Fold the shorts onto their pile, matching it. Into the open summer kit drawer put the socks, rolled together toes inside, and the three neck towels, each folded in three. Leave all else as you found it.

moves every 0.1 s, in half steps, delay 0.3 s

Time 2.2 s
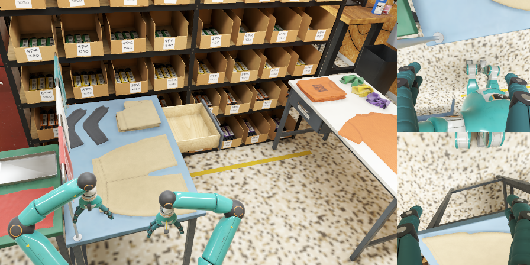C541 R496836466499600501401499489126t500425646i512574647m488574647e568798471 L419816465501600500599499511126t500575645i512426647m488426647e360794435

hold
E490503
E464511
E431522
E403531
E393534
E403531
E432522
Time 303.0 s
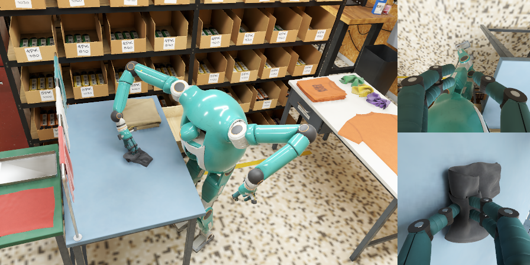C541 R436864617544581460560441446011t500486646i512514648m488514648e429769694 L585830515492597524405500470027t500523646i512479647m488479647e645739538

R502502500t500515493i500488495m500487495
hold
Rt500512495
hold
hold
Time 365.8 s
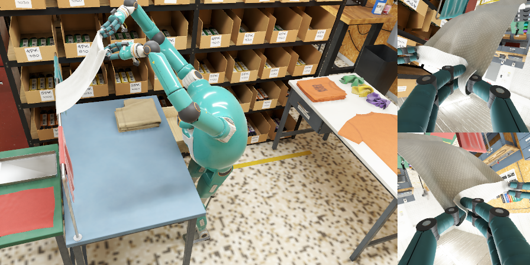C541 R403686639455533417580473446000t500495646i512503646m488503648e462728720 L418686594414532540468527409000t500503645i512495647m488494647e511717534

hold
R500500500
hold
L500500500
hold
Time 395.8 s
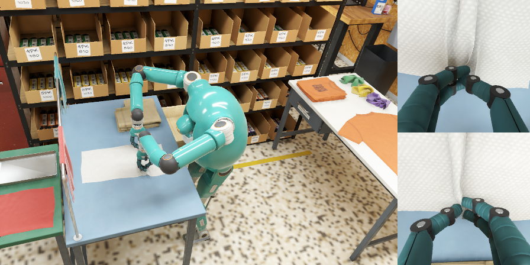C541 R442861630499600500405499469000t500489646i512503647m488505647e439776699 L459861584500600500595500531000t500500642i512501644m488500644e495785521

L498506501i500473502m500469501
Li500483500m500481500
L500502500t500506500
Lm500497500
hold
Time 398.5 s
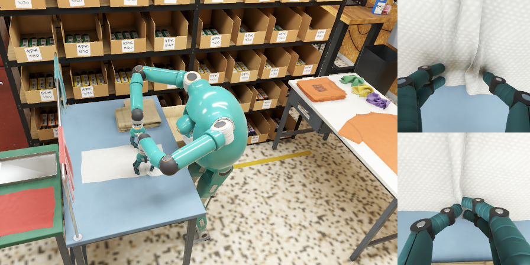C541 R442861630499600500405499469000t500489646i512503647m488505647e439777699 L459866584500600500595500531059t500539645i512463646m488463647e495788522

L500504500
L500506500
L500506500
hold
L502506501
Lm500499500
hold
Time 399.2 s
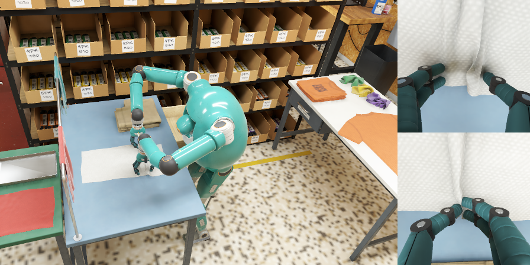C541 R442861630499600500405499469000t500489646i512503647m488505647e439776699 L458866584499600500595501531058t500539645i512463646m488463647e495788522

hold
Lt500495500i500505500m500505500
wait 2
Lt500495500i500505500m500505500
Lm500505500
Lt500496500i500504500
Lt500495500i500504500m500504500
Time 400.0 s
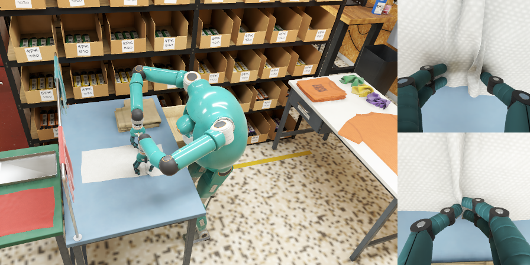C541 R442861630499600500405500469000t500489646i512503647m488505647e439777699 L458866584499600500595501531051t500535645i512467646m488466646e495788522

Li500504500m500504500
Lt500496500i500504500
Lt500496500i500504500m500504500
Lt500496500i500504500
Lt500496500i500504500m500504500
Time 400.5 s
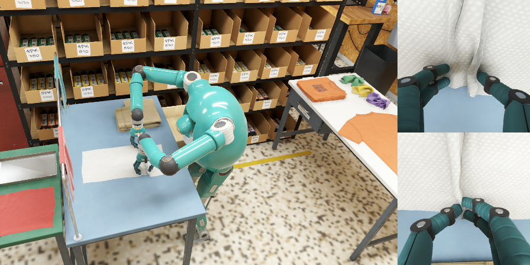C541 R442861630499600500405499469000t500489646i512503647m488505647e439777699 L458866584499600500595501531038t500528645i512472646m488473646e495788522

Lt500496500i500504500
Lt500496501i500504501m500504501
Lt500495500i500504501
Lt500495500i500504501m500504501
Lt500494499i500505500m500505500
Lt500494500i500506500m500505500
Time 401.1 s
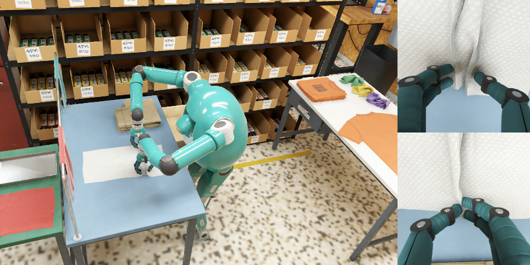C541 R442861630499600500405499469000t500489646i512503647m488505647e439776699 L459866584499600500595501531030t500524646i512476647m488477646e495788522

Lt500494500i500505500m500505500
Lt500495500i500505500m500505500
Lt500494500i500505500m500505500
L501504498t500494500i500505500m500505500
Lt500495500i500505500m500504500
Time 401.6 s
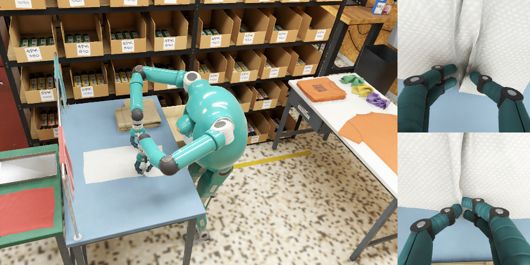C541 R442861630499600500405499469000t500489646i512503647m488505647e439777699 L459866584499600500595501531017t500517646i512483647m488483646e495788522

L501506498t500494500i500505500m500505500
Lt500494499i500505500m500505500
Lt500498499i500506500m500505500
L501506498i500507499m500506499
Li500502499m500507499
hold
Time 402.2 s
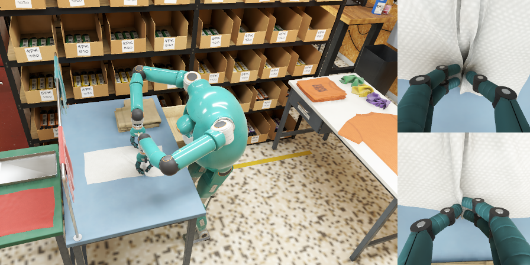C541 R442861630499600500405499469000t500489646i512503647m488505647e439776699 L458866584499600500595501531007t500512646i512487647m488488647e495788522

L502504501t500498499m500506499
Lm500506500
L502506501m500506500
Lm500502499
L502506499t500488495i500509497m500508496
Lt500478490i500516493m500515492
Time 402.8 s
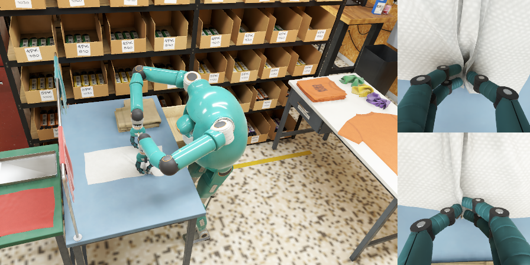C541 R442861630499600500405499469000t500489646i512503647m488505647e439776699 L458866584499600500595501531005t500513646i512488647m488494648e494788522

Lt500473485i500521490m500521489
hold
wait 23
R496474499499500502500 L499482498499500502500
R492448498499500504500 L497456497499500504500
R492436498498500506500 L492440498498500506500
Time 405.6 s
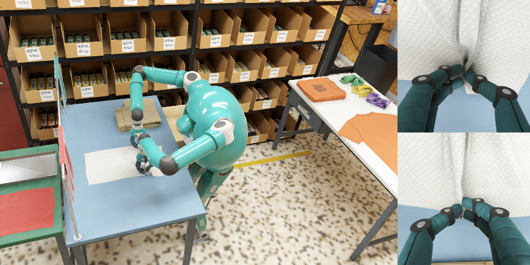C541 R442861630499600500405499469000t500489646i512503647m488505647e439777699 L458866584499600500595501531001t500510645i512491646m488494647e495788522

R494440498499500504500 L494442498
R492440498497500503500 L492440498497498503500
R491440495497500503500e506460508 L492440498496498505500
R490442497498500506500 L490440497498500506500
R488442497498500508500 L489442495498500506500
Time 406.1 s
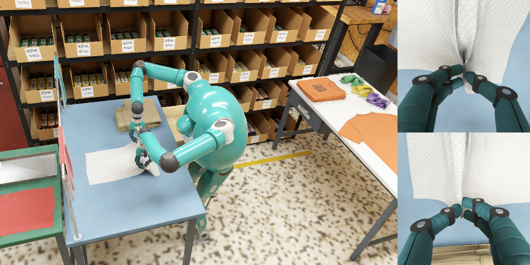C541 R440846629495600498405495469000t500489646i512503647m488505647e440768702 L457852584496600498595505531001t500510645i512492646m488493647e495780520

R487442496498500508500 L487442494498500508500
R485440494498500508500 L487440496498500508500e502458501
R487440494498500506500 L487440496496500507500
R487440496498500508500 L487440496496500507500
R487442496498500508500 L487440496498500508500
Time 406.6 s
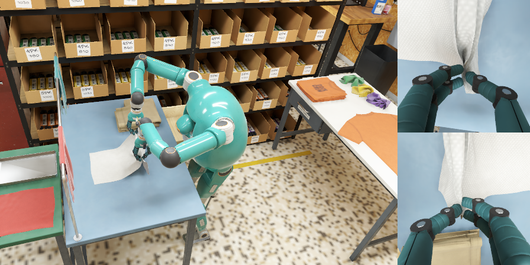C541 R437829628489599496406488469000t500489646i512503647m488505647e442759704 L454835583489599497594512531001t500510645i512492646m488493647e496770519

R487442494498500508500 L485440496498500508500
R485440496498500508500 L485440494498500506500
R485440496498500508500 L485440496498500508500
R485440496498502508500e510468501 L487440496498500508500
R487440494498500508500e511466499 L487440496498500508500
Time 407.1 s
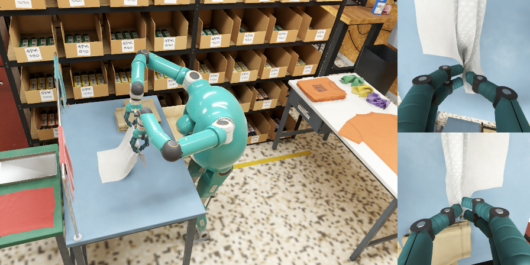C541 R433813626482598493407481469000t500489645i512503647m488505647e444751705 L450819581482598494593519531001t500510645i512492646m488493647e497761519

R487442494497500510500 L487440494495500509500
R487440494497500510500 L487440494495500509500
R488440497497500510500 L488440497497500510500e509464507
R488442497497500510500 L488440497497500510500
R487440494497500510500 L488440497497500510500
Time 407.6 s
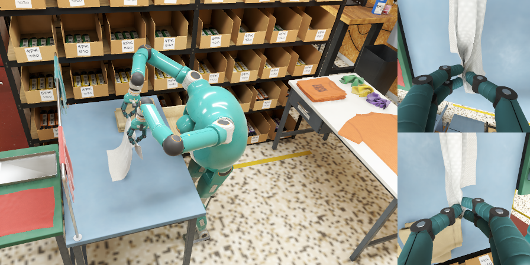C541 R429797625474596491409472470000t500489645i512503647m488505647e446744705 L446802580474596491591527530001t500510645i512492646m488493647e498753520

R487440496497500510500 L487442496497500510500
R487440496497500510500 L487440496495500509500
R488440497497500510500 L488440497495498509500
R489440495497500510500 L488440497497500510500
R489444495497500510500 L488444497497500510500
